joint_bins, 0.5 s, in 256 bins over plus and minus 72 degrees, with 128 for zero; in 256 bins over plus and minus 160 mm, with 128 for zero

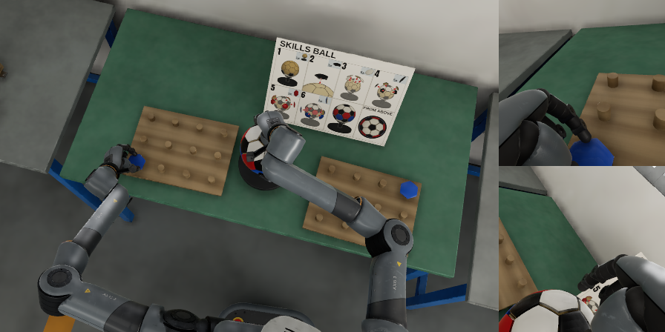R joints 73 22 -52 89 46 -84 48, 630 95 1055, 0 0 -100, 92 39 0, 61, tips 17 -6 123, 28 98 125, 6 44 75, -13 40 67. L joints 27 91 -60 93 62 -17 75, 580 510 827, 18 -37 -91, -84 -54 5, 20, tips 17 -21 124, 26 -71 125, 6 -45 63, -14 -43 56. Torso joints 631. Base. Camera 103 66 2334, 32 5 -95, 14 -99 0

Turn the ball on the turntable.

125 130 126 128 127 132 127 161 128 128 128 128 128 128 128 128 128 128 128 128 128 128 128 128 128 128 128 14 128 128 128 128 128 128 128 128 128 128 128 128 128 128 128 128
